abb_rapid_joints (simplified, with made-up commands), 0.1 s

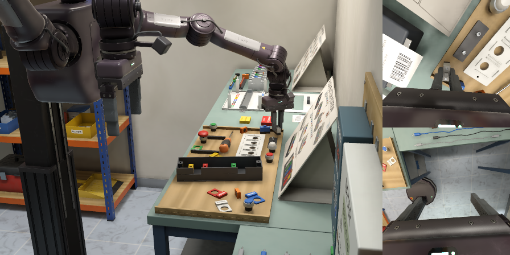R joints 3 139 -8 101 -74 47 104, 381 -482 402, 0 0 -100, 0 -100 0, 110. L joints 82 30 -129 28 -60 32 -141, 607 449 46, 0 1 -100, -88 -48 -1, 14. Torso joints 828. Base. Camera 725 -1306 711, -24 91 -35, 97 24 -4
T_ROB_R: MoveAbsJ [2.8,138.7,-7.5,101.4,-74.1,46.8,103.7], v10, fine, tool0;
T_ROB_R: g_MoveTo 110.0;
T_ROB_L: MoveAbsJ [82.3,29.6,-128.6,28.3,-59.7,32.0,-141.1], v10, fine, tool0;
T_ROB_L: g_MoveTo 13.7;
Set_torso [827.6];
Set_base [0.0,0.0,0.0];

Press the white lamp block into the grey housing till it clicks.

T_ROB_R: MoveAbsJ [2.9,138.7,-7.6,101.5,-74.1,46.8,103.7], v10, fine, tool0;
T_ROB_L: MoveAbsJ [86.9,33.1,-126.7,35.3,-62.9,28.4,-141.1], v300, fine, tool0;
T_ROB_L: g_MoveTo 0.0;
Set_base [0.1,0.0,0.0];
